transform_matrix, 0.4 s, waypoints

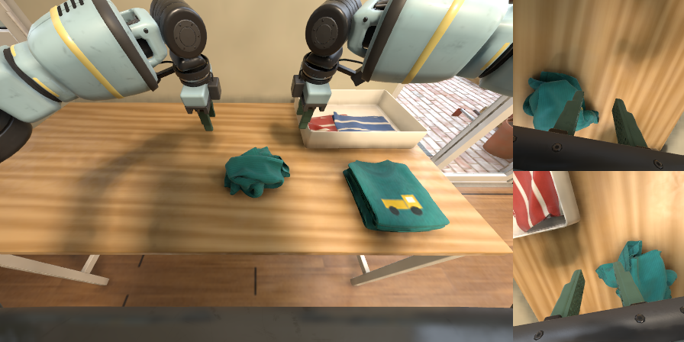R 622 -124 984, 22 1 -98, -98 0 -22, 40. L 615 128 982, 22 0 -98, 98 0 22, 40. Base. Head 0 50. Camera 209 1 1249, 64 0 -77, 0 -100 0
right matrix: 0.005 -0.976 0.220 0.622 -1.000 -0.004 0.007 -0.124 -0.006 -0.220 -0.976 0.984; gripper: 0.040
left matrix: 0.002 0.976 0.217 0.615 1.000 -0.003 0.001 0.128 0.002 0.217 -0.976 0.982; gripper: 0.040
base: 0.000 0.000 0.000
head: 0.001 0.874

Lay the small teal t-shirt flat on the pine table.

right matrix: 0.005 -0.976 0.219 0.623 -1.000 -0.004 0.007 -0.125 -0.006 -0.219 -0.976 0.983
left matrix: 0.002 0.976 0.217 0.615 1.000 -0.003 0.002 0.127 0.003 0.217 -0.976 0.982
base: -0.002 0.022 0.000
head: 0.000 0.872
